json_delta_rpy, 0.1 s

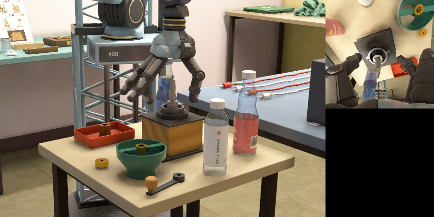R 707 -5 966, 4 -3 -100, 0 -100 3, 99, tips 0 -62 176, 30 117 164, 0 61 178, -30 124 157. Camera 2004 -420 1318, -92 28 -27, 28 96 1

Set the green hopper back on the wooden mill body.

{"arm": {"position": {"x": 8.0, "y": -6.6, "z": 1.2}, "rotation": {"roll": 0.0, "pitch": -1.6, "yaw": -0.7}, "grip": 0.80, "thumb": {"thumb_x": 0.0, "thumb_y": -3.8, "thumb_z": 0.0}, "middle": {"middle_x": 0.0, "middle_y": 3.4, "middle_z": 0.1}}}
